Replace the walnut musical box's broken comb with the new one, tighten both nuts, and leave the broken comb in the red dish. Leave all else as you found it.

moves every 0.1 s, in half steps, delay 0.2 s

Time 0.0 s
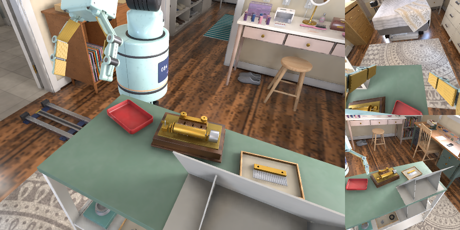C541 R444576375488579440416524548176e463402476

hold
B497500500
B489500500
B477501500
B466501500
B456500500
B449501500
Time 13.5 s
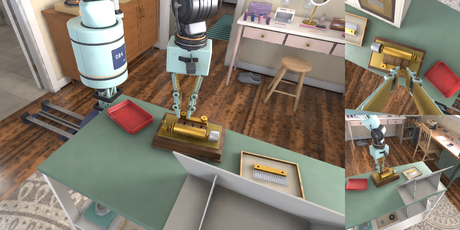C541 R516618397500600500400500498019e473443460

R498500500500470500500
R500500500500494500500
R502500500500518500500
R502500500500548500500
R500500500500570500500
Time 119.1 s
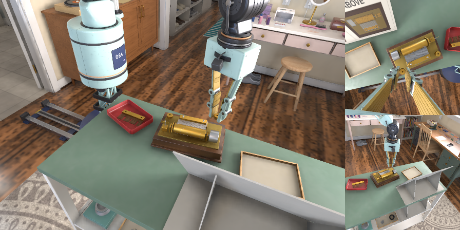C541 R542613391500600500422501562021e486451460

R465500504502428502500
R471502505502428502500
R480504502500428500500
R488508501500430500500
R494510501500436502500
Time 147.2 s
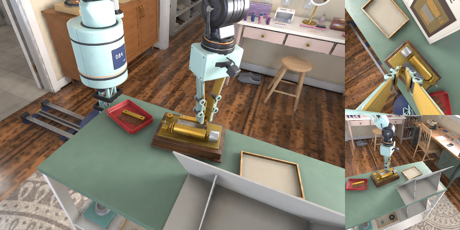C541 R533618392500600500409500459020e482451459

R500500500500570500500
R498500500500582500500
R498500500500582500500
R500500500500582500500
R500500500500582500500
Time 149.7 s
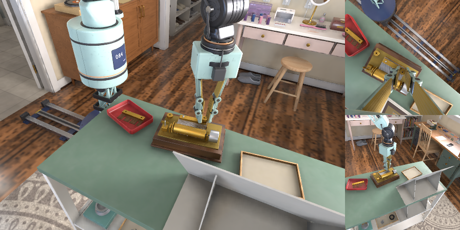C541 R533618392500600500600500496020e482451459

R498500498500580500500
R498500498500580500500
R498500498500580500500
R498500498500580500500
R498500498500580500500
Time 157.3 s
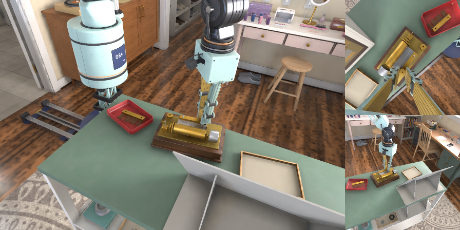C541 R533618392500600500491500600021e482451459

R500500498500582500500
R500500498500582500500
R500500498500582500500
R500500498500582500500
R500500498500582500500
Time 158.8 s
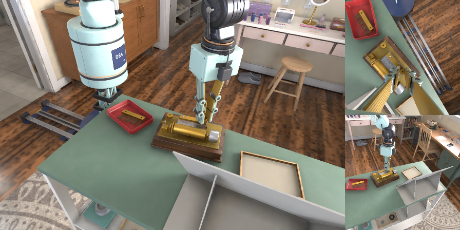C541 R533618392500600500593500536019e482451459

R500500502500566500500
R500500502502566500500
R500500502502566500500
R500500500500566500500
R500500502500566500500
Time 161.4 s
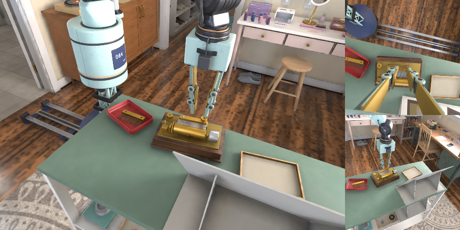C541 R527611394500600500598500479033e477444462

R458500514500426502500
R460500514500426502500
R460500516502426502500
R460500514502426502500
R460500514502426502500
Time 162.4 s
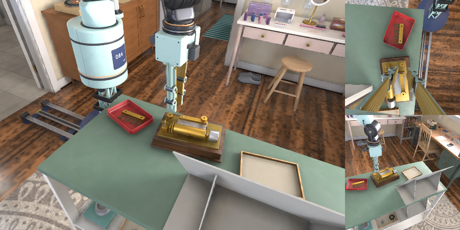C541 R506612401501600500529500596033e466436465

R492522503500432502500
R496522502500444502500
R500518500500460500500
R500508500500476500500
R500502500
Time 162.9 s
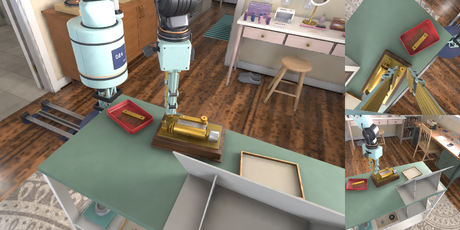C541 R504617402500600500480500598033e467438462

hold
hold
hold
R500512500
R500524500
R502528500
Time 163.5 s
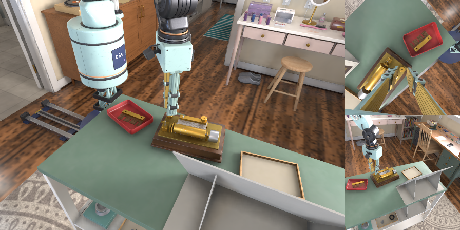C541 R504617402500600500476500597033e467439462

R500522500
R500518500
R500516500
R500508500
hold
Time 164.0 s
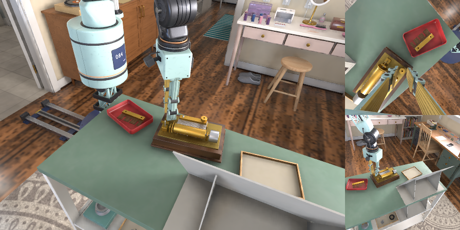C541 R504624402500600500476500597033e469442459

hold
R500500500500500500484
hold
hold
hold
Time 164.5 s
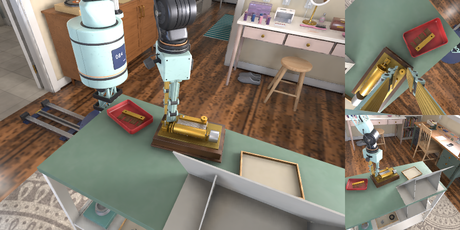C541 R504624402500600500476500597022e469442459

hold
hold
R500500500500500500493
R500500500500500500504
hold
hold
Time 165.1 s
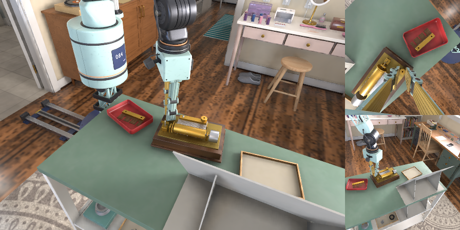C541 R504624402500600500476500597021e469442459

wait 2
R500480500
R500462500500494500500
R500454502500470500500
R502464500500444500500
R508472497500432500500
R515478494500428500500
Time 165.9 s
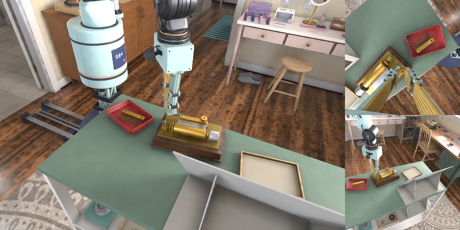C541 R504616402500600500455501589021e466437463

R523490488500428502500
R528496487500430502500
R534500485500430500500
R534500485500430498500
R530502487500430498500
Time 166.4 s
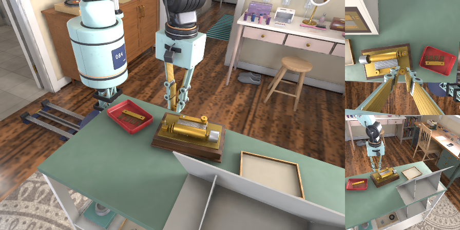C541 R511613399499600500409499541021e469439463

R521506492500430498500
R513510493498432498500
R504510496498438498500
R502508500498452500500
R500506500500470500500
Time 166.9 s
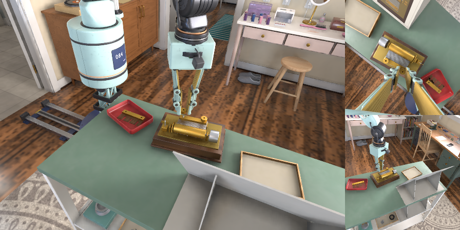C541 R516615397500600500402500478021e472442462

R500502500500486500500
hold
hold
hold
R500504500
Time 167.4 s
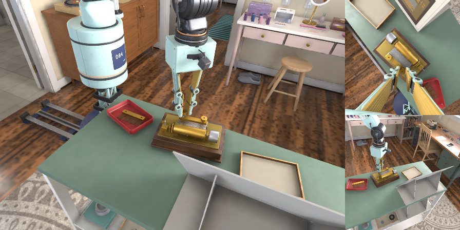C541 R516615397500600500407500464021e472442462

R500506498
R500508498
R500506500
R500506500
R500506500
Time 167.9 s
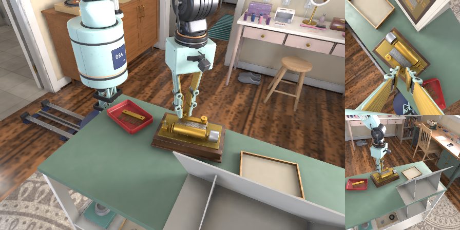C541 R516617397500600500407500465021e473443461

R500504500
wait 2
R500504500500534500500
R500504500500568500500
R500504500500582500500
R500504500500584500500
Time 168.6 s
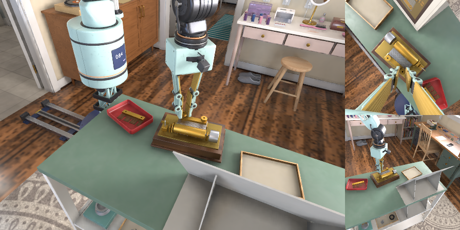C541 R516617397500600500402500481021e473443461

R500504500500584500500
R500504500500582500500
R498504500500582500500
R498504500500584500500
R498504500500582500500
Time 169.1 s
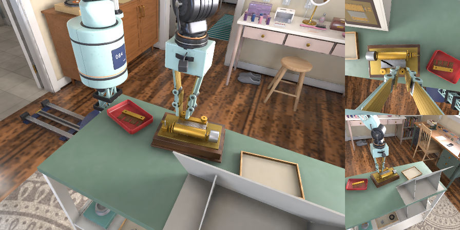C541 R516617397500600500421500562021e473443461

R498504500500580500500
R498504500500582500500
R498504500500584500500
R498504500500584500500
R498504500500582500500
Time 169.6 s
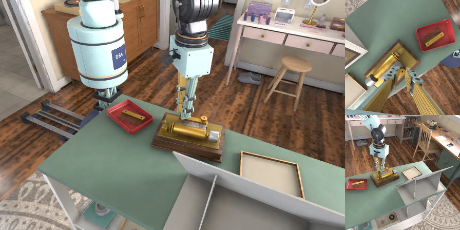C541 R516617397500600500479500598021e473443460

R498504502500582500500
R498504502500584500500
R498504502500582500500
R498504502500580500500
R498504502500580500500
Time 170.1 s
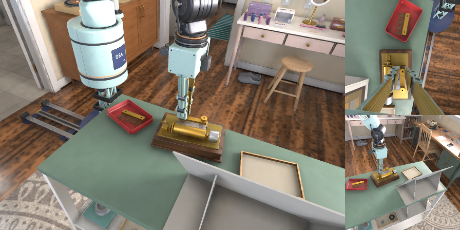C541 R516617397500600499554500584021e473443461

R498504502502582500500
R498504502502584500500
R498504502502582500500
R498504502500580500500
R498504502500580500500
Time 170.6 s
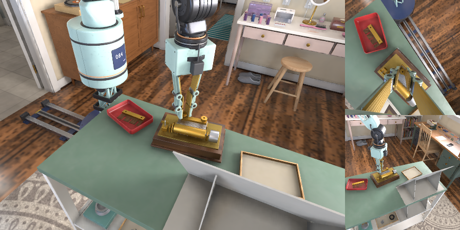C541 R516617397500600499599500516021e473443461

R498504502502580500500
R498504502502580500500
R498504502502582500500
R498504502500580500500
R498504502500580500500
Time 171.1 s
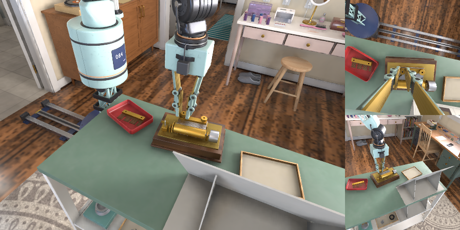C541 R516617397500600500583500444021e473443460

R498504502500580500500
R498504502500580500500
R498504502502580500500
R498504502502580500500
R498504502500580500500
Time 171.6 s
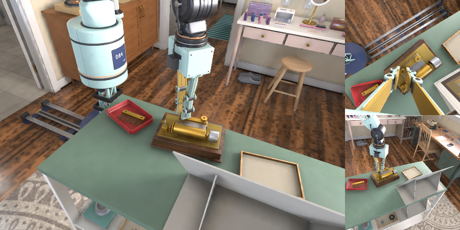C541 R516618397500600499530499404021e473443461

R500504502500582500500
R500504502500582500500
R500504502502578500510
R500504502500562500508
R498504502500542500500
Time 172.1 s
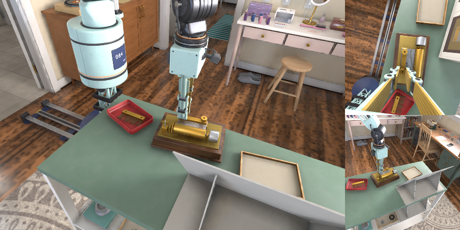C541 R516618397500600500456500410021e473443460

R500502500500516500500
R500500498500494500500
R500500500500464500500
R500500500500436500500
R500500500500422500500
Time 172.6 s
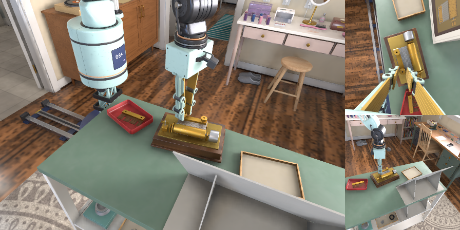C541 R516618397500600500440500420029e473443460

R500500500500420500500
R500500500500420500500
R500500500500420500500
R500500500500420500500
R500500500500420500500
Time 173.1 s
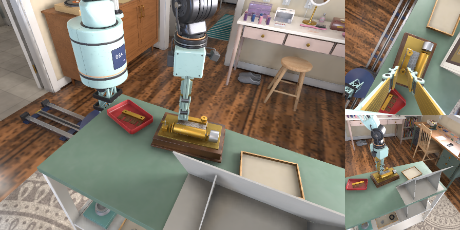C541 R516618397500600500508500400029e473443460

R500498500500420500500
R500498500500420500500
R500500500500420500500
R500500500500420500500
R500500500500420500500
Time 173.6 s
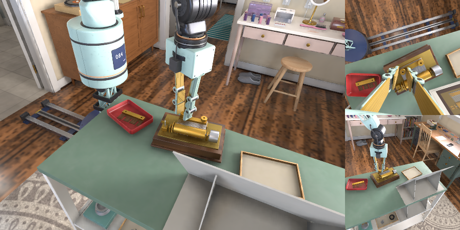C541 R516618397500600500575500434029e473443460

R500500500500420500500
R500500500500420500500
R500500500500422500500
R500500500500420500500
R500500500500420502500
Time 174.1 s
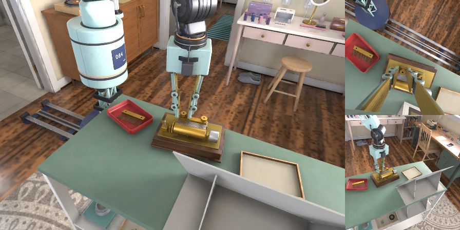C541 R516618397501600500599499512029e473443460

R500500500500420502500
R500500500500420500500
R498500500500420500500
R500500500500420500500
R500500500500420500500
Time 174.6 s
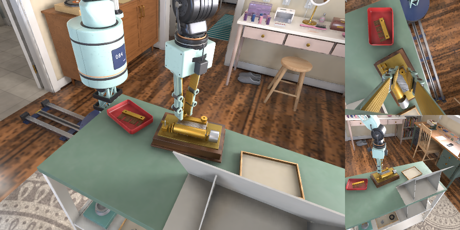C541 R516618397500600500569500572029e473443460

R500500500500420500500
R500500500500422500500
R500500500500422500500
R500500500500420500500
R500500500500420500500
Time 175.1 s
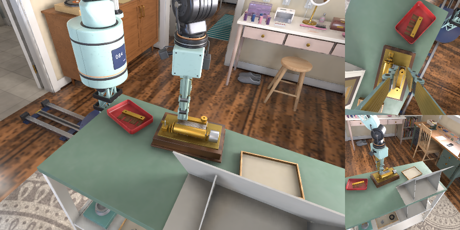C541 R516618397500600500500500600029e473443460

R500500500500420500500
R500500500500420500500
R500498500500420500500
R500500500500420500500
R500500500500420500500
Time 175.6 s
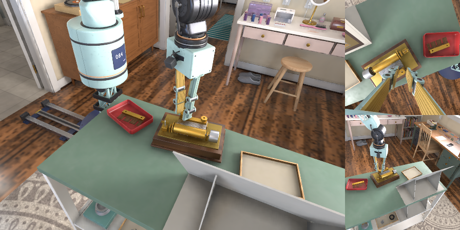C541 R516618397500600500431500572029e473443460

R500500500500420500500
R500500500500420500500
R500500500500420500500
R500500500500420500500
R500498500500426500488
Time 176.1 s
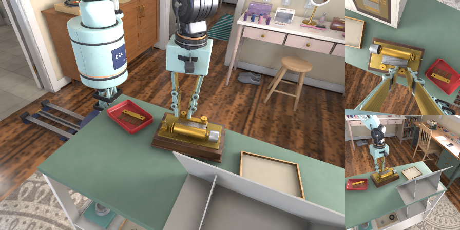C541 R516618397500600500400500504029e473443461

R500500500500458500500
hold
hold
R500500500500502500500
hold
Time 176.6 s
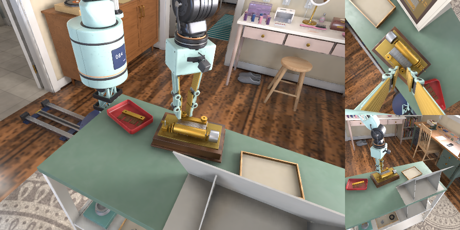C541 R516618397500600500407500463029e473443461

hold
hold
hold
R500500498500536500494
R500500498500570498500
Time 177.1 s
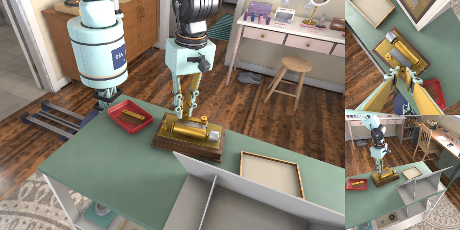C541 R516618397500600500407500464021e473443461

R500500498500582498500
R498500500500582500500
R498500500500582500500
R498500500500584500500
R498500500500584500500
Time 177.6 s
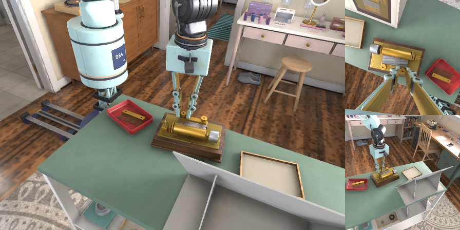C541 R516618397500600500406500535021e473443461

R498500500500582502500
R498500500500580500500
R496500500500580500500
R496500500500582500500
R496500500502582502500
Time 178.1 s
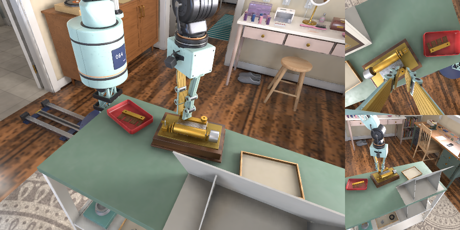C541 R516618397501600500457501590021e473443461

R496500502502582500500
R496500502500584500500
R496500502500584500500
R496500502502582502500
R496500502502582502500
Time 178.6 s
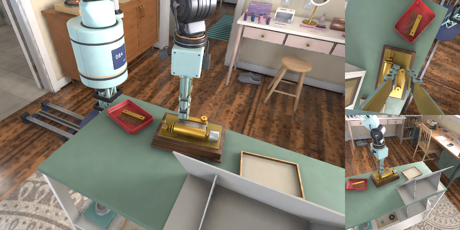C541 R516618397501600499540500591021e473443461

R496500504502582500500
R496500504502584500500
R496500504502584500500
R498500504502582502500
R498500504502582500500
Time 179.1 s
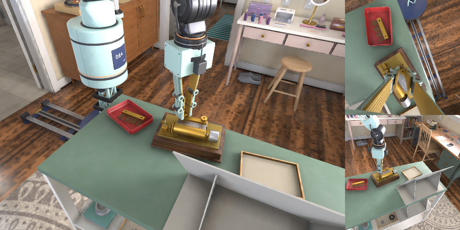C541 R516618397501600499590500543021e473443460

R498500504502584500500
R498500504502584500500
R498500504502582500500
R498500504502582500500
R500500504502582500500
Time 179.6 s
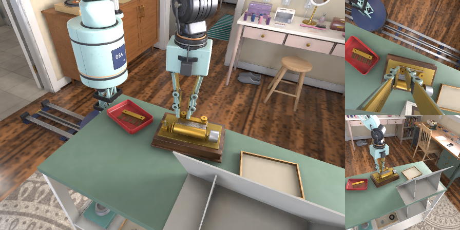C541 R516618397500600499595500468021e473443460

R500500504500582500500
R500500504500580500500
R500500502502580500500
R500500502502582498500
R500500502500584498500
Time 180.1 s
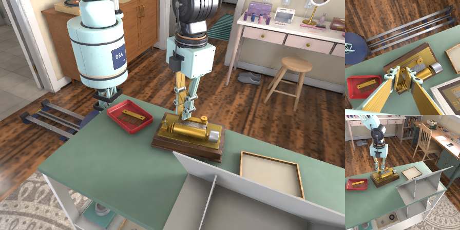C541 R516618397499600500546500411021e473443460

R500500502500582500500
R500500502500582500500
R502500502500582500500
R502500502500582500500
R500498500500572500510
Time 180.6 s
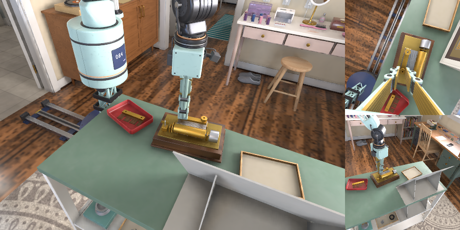C541 R516618397500600500469500405021e473443460

R500498500500550498508
R500498500500524498500
R500498500500502500500
R500500500500476500500
R500502500500446500500
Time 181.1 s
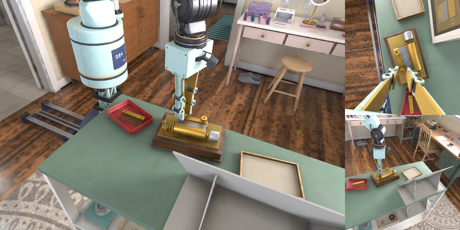C541 R516618397500600500437500422029e473443461

R500500500500426500500
R500500500500420500500
R500500500500420500500
R500500500500420500500
R500500500500420500500
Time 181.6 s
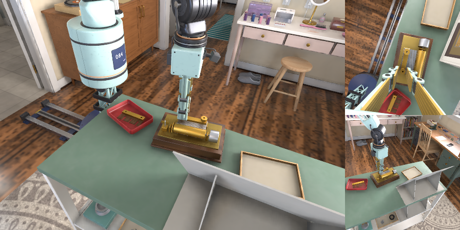C541 R516618397500600500502500400029e473443460

R500500500500420500500
R500500500500420500500
R500500500500420500500
R500500500500420500500
R500500500500420500500
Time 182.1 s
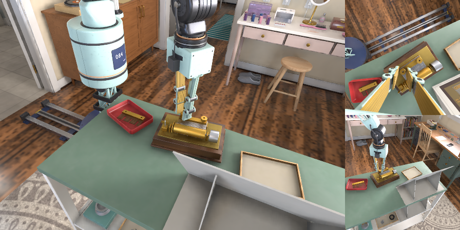C541 R516618397500600500565500424029e473443460

R500500500500420500500
R500500500500420500500
R500500500500420500500
R500500500500420500500
R500500500500420500500
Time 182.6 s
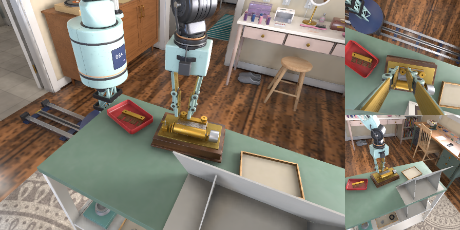C541 R516618397500600500600500491029e473443460

R500500500498420500500
R500500500498420500500
R500500500500420500500
R500500498500420502500
R500500500500420502500
